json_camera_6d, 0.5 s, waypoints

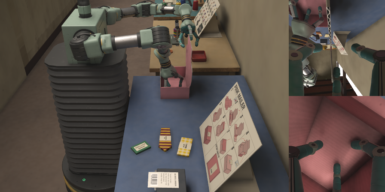R 168 -49 1836, 30 81 51, -95 23 18, 68, tips 0 -42 144, 36 21 144, -36 21 144. L 268 -312 1818, 8 90 -42, 88 14 46, 71, tips 0 44 146, 38 -22 146, -37 -22 146. Base. Camera 980, -4 -84 -54
{"right": {"position": [0.168, -0.049, 1.836], "rotation": [-0.030, 0.541, -0.841, -0.955, 0.233, 0.184], "gripper": 0.068, "thumb": [0.000, -0.042, 0.144], "index": [0.036, 0.021, 0.144], "middle": [-0.036, 0.021, 0.144]}, "left": {"position": [0.268, -0.312, 1.818], "rotation": [-0.474, 0.405, 0.781, 0.877, 0.139, 0.460], "gripper": 0.071, "thumb": [0.000, 0.044, 0.146], "index": [0.038, -0.022, 0.146], "middle": [-0.037, -0.022, 0.146]}, "base": [0.000, 0.000, 0.000]}

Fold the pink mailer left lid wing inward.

{"right": {"position": [0.168, -0.041, 1.841], "rotation": [-0.030, 0.542, -0.840, -0.953, 0.238, 0.187], "gripper": 0.077, "thumb": [0.000, -0.042, 0.144], "index": [0.040, 0.026, 0.145], "middle": [-0.043, 0.026, 0.146]}, "left": {"position": [0.263, -0.316, 1.816], "rotation": [-0.123, 0.428, 0.895, 0.990, -0.013, 0.143], "gripper": 0.072, "thumb": [0.000, 0.044, 0.146], "index": [0.037, -0.022, 0.146], "middle": [-0.037, -0.022, 0.146]}, "base": [0.000, 0.000, 0.000]}
